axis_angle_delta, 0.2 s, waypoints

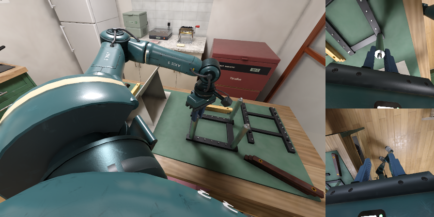R 388 -391 322, 0 1 -100, -73 -68 0, 46. L 397 306 175, 0 1 -100, -100 0 0, 22. Base. Head 57 43. Camera 74 70 571, 40 62 -68, 84 -54 0

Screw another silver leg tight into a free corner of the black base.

right position: 0.0 0.0 0.0
left position: 0.1 0.1 0.0; rotation: -0.01 0.01 -1.00 24.4; gripper: 0.0
base: 0.0 0.0 0.0
head: -0.1 0.0
